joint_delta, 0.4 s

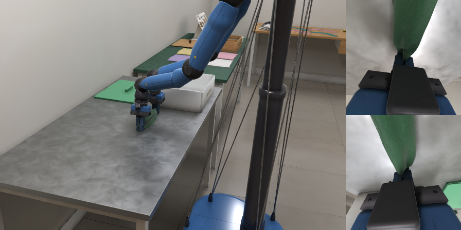R joints -17 20 51 -8 -75 -70, 496 -119 814, -3 -16 -99, 100 -1 -3, 7. L joints -17 19 52 -8 -75 -70, 496 123 814, -3 16 -99, -100 -1 3, 9. Torso joints 842. Base. Camera -155 1728 1612, 26 -88 -38, -95 -30 4

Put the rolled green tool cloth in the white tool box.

R498488526501485500499 L500493516502485496498 B500500500
